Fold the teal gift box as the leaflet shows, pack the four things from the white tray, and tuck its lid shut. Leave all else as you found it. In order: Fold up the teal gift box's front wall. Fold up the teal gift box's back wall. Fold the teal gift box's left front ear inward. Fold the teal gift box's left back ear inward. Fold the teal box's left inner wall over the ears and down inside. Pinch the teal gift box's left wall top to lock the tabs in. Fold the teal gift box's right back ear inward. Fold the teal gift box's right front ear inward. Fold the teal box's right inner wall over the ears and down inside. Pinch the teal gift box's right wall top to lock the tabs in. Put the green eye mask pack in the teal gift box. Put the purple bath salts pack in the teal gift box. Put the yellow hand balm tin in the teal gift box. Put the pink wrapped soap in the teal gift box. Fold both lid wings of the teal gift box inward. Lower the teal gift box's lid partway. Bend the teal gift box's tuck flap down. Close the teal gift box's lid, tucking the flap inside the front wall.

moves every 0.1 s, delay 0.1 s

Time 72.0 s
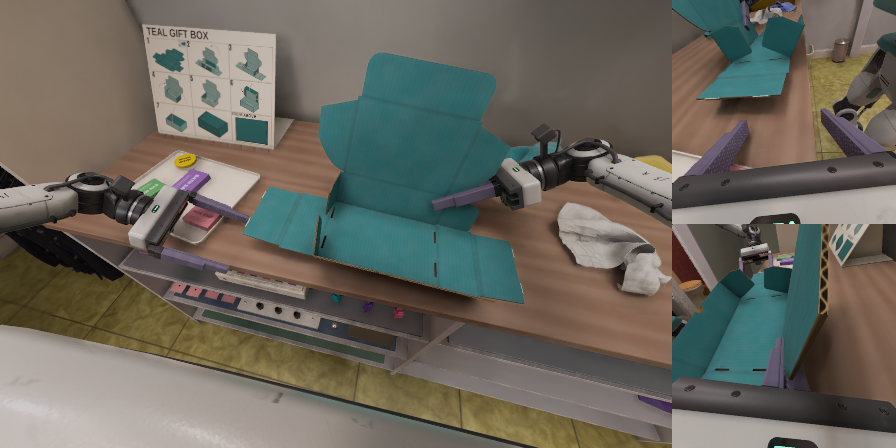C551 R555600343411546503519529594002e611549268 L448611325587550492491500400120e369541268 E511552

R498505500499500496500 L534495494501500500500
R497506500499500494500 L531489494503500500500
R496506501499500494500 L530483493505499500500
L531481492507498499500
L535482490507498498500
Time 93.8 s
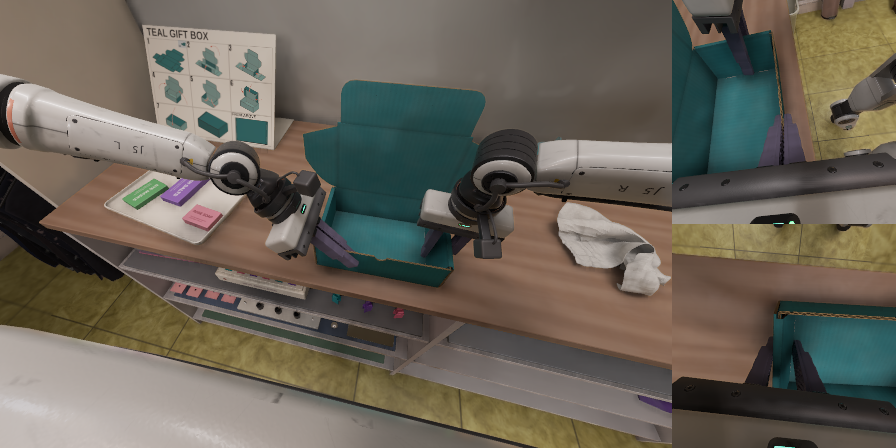C551 R553612318503599513403499526024e611526269 L509604309564576489478504402003e399521304 E511552

R500502502
hold
R497502502500501502500
R498502502501501505500
R499502501501502507500
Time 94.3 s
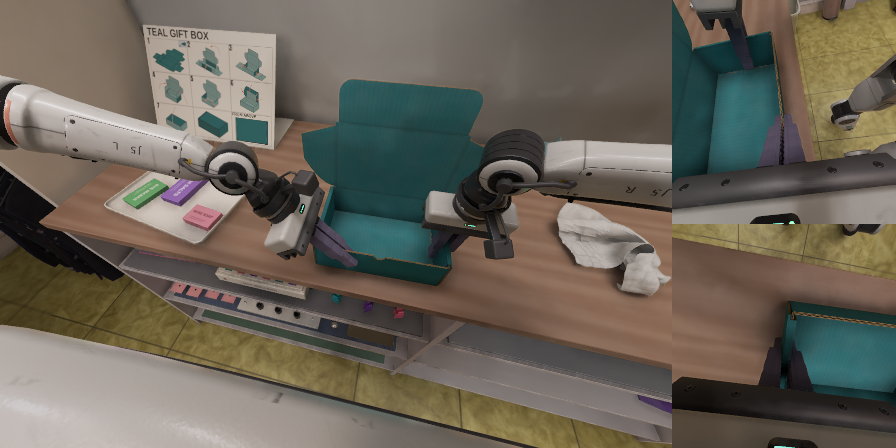C551 R554612318502599514402499522009e613526268 L509604309564576490479504402003e399521303 E511552

R501502501502502508500
R504503500501502505500 L500503497
R508503500500501502500
R512504499500501499500
R515504498499502496500e500496499
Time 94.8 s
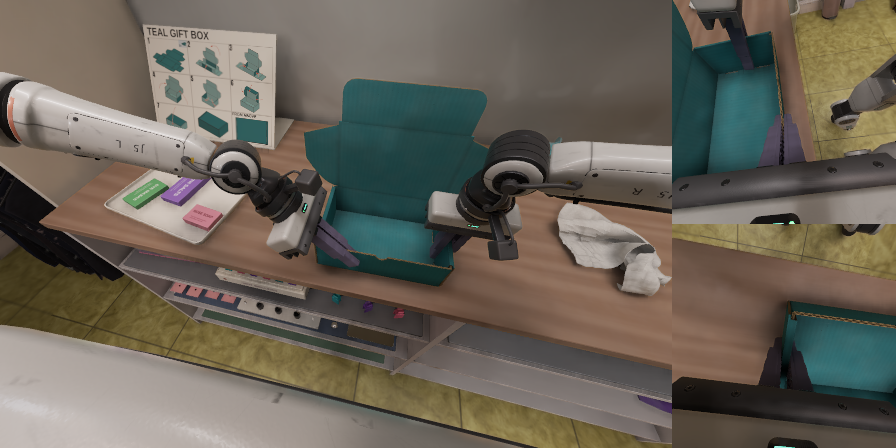C551 R555612318502599514402499522008e614526267 L510604309564576489478504402003e400521304 E511552

R518504498498502494500
R521504498498501491500
R520505498498501491500
R518505499498502492524
R512505500499502494500
R505504502499502496500
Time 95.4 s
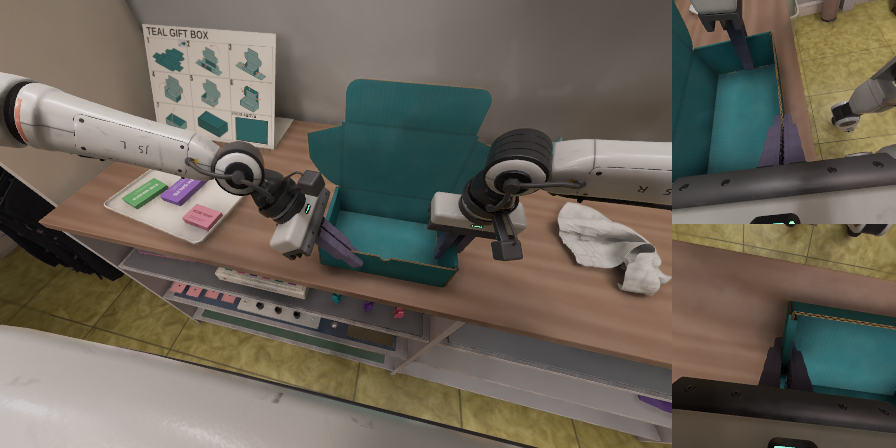C551 R557611317505599513402502522008e613524267 L511603309565576489478505403003e401521305 E511552

R498503504500501499500
R490500505500501501500
R489499502500500501500
hold
R499500500
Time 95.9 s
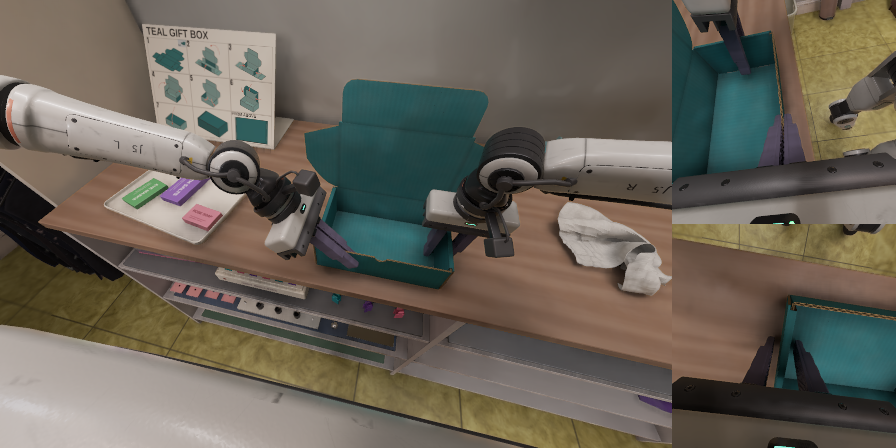C551 R554612318503599513403500523032e612525268 L509603308563576488477504403003e399521304 E511552

hold
R500498500500501500507
R500483497
R499464494
R499457492500503500500
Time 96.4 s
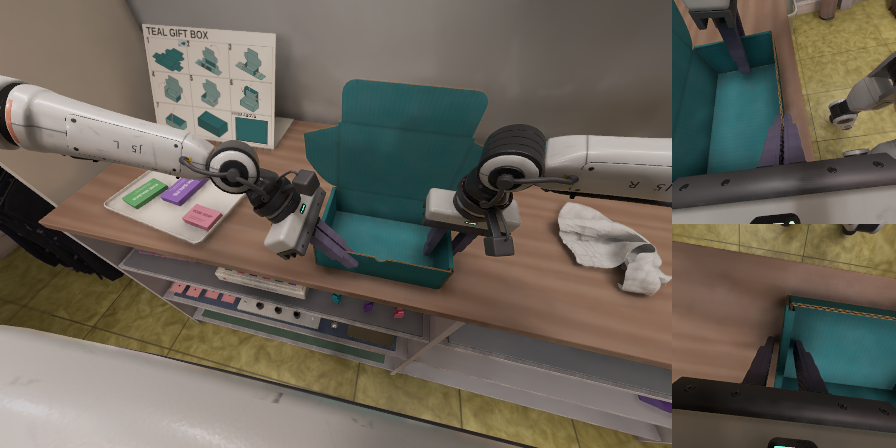C551 R554609318503599513403500524032e612524268 L509603308563576488477504403003e399521303 E511552

R499460493499509501540
R500474495498519502540e497483498
R500489498498529502500e496491502
R500497500498534502500e495496504
R500499500498536503500
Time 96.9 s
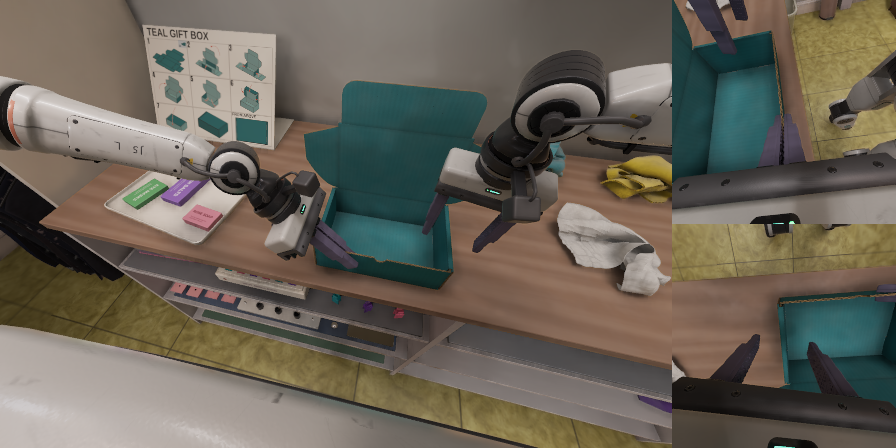C551 R554592315505599510416498555079e612515266 L509604308563576488477504403003e399521304 E511552

R500499500498536503500
R499500500498535503500
R499501500498535503500
R500501500498535503500
R500501501498536503500e499497500
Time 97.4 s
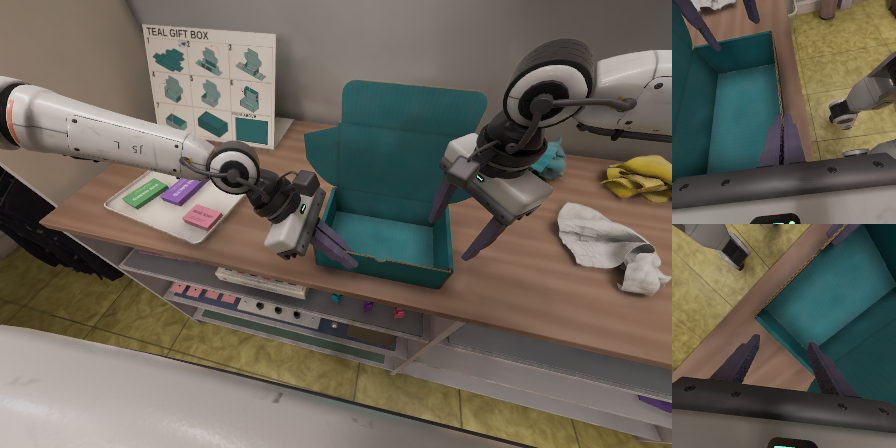C551 R553592315504600504463498593079e611515267 L509604308563576488477504403003e399521304 E511552

R499501501498535503500
R499505501499529502500
R499510500499521502500
R500515500500511501500
R501517500
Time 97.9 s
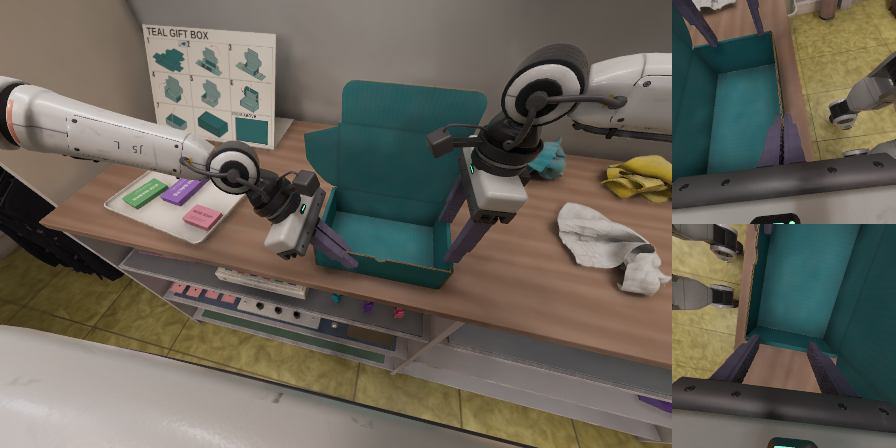C551 R553594315500600500520500598079e610515268 L509604308563576488477504403003e399521304 E511552

R502518499
R502517499
R502502499
R502484499
R501478500500500500500
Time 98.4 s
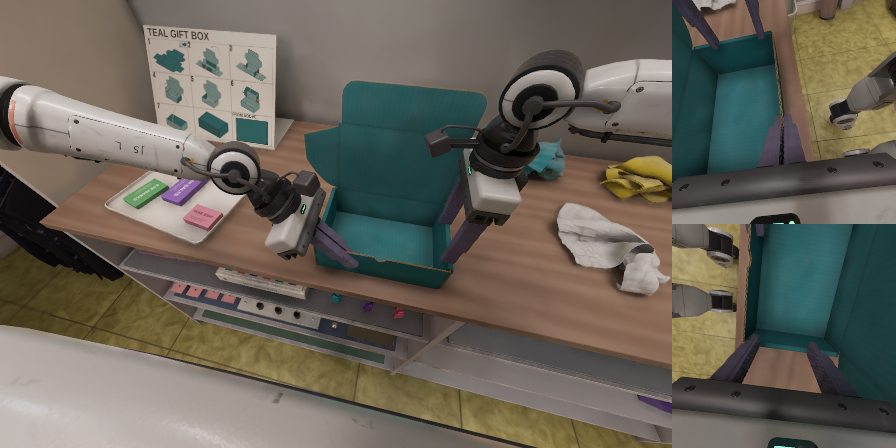C551 R553594315500600500523500597079e610516268 L509604309563576488477504403003e399521304 E511552

hold
R500498500
hold
hold
hold
L500501501500500500527
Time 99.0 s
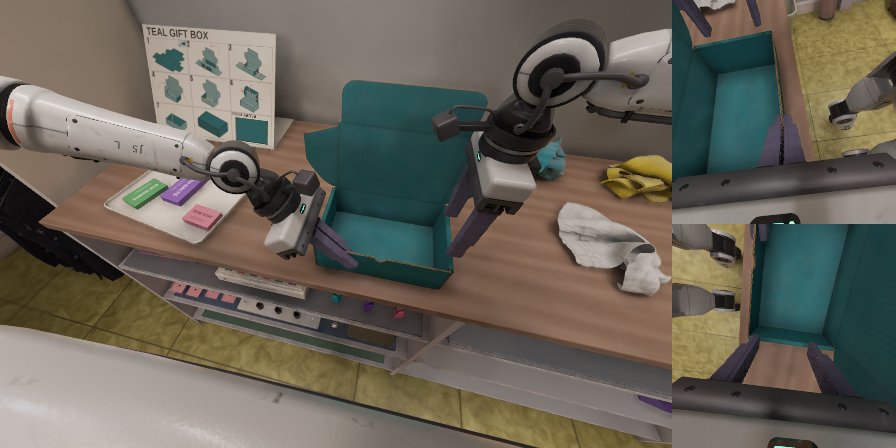C551 R553589315500600500523500597079e611514267 L509604308563576488477503403003e399521304 E511552

hold
hold
hold
hold
hold
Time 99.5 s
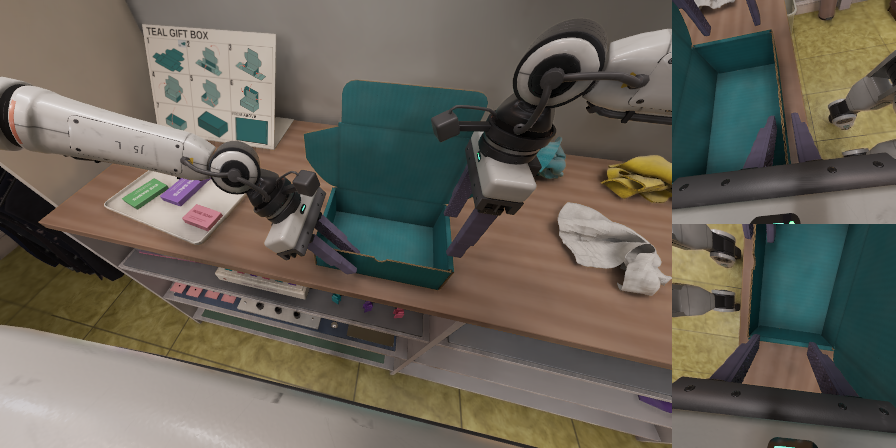C551 R553589315500600500523500597079e611514267 L509604308563576487477503403030e399522304 E511552

R504498498501500505500e510500490 L495492501
R514494494504500517500 L483472504
R522490490506500527500 L473457509500498501540
R526487489507500531500 L467456516499493502540
R525486490507501531500 L462466527498487504540
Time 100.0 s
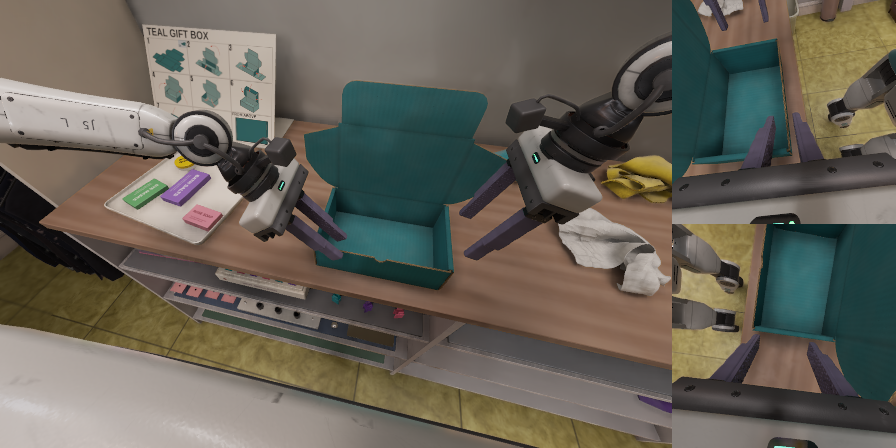C551 R561585311466594508523500597079e628522245 L498589313563577491482503402030e387519294 E511552

R523484492506503531500 L457482540496479506540e479492476
R522479497505506529495 L453494546496474507525e485494480
R518474505502512527500 L448500543496475507500e484500480
R510470514498519523500 L443502536497478506500e483509479
R502468522494524517500 L440505529497481506500e480516476
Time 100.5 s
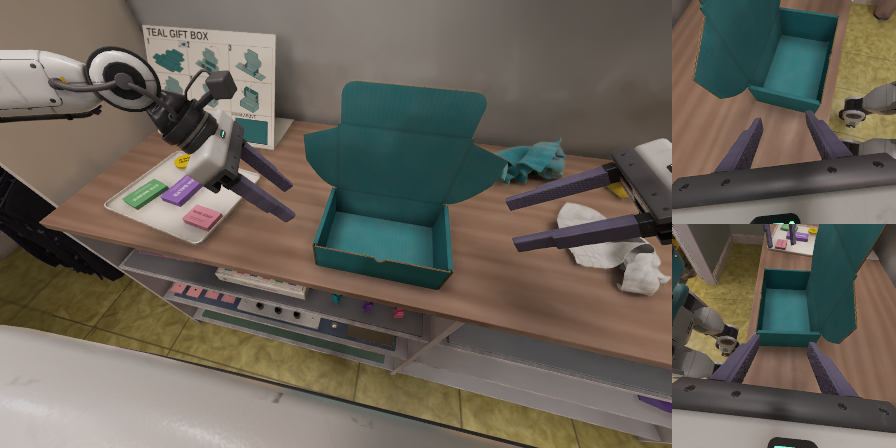C551 R571574311429566523536507593079e635531223 L475584333555583508520497402072e379517284 E511552

R497467526492526513500 L438507524498484505500
R495467528490527512500 L437508521498485505500
R496469529489528511500 L437508520498486505500
R495469529489528510500 L438508520498486505500
R496473524491523509500 L437508520498486504500
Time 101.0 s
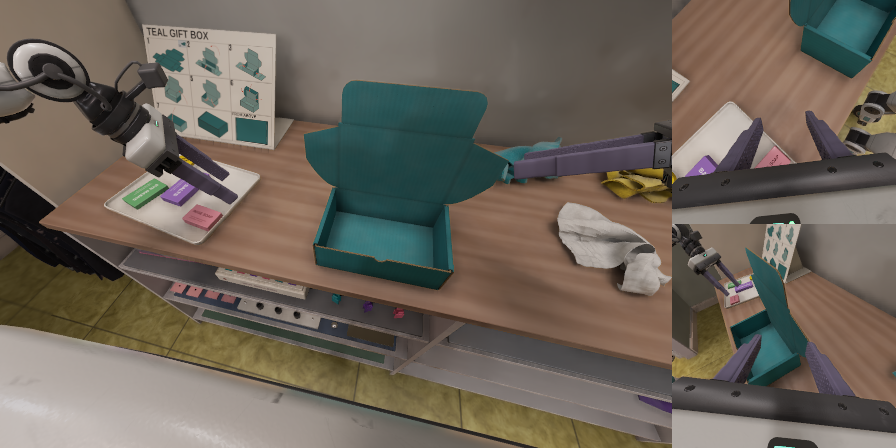C551 R570556326432555549572533561074e635530221 L441588345544588519548495412072e370526271 E511552

R498485513496512505500 L437508520498486504500
R500497504499504502500 L438508519498486505500
L438508519498486505500
L437508519499486504500
L438508519499486504500
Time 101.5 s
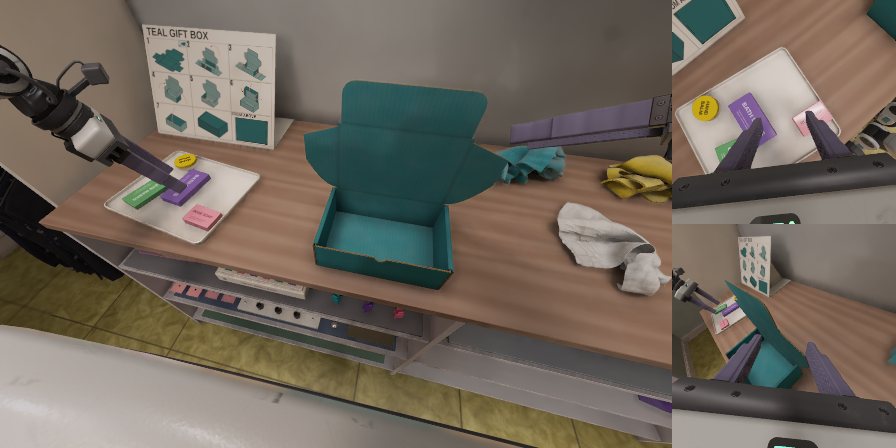C551 R569551331437554556578542547074e635527222 L403593357530592527572496430072e367530266 E511552

L438507519498486505500
R500500500 L438507519498486505500
L448506516499488504500e506493513
L472503509
L493500504500498502500
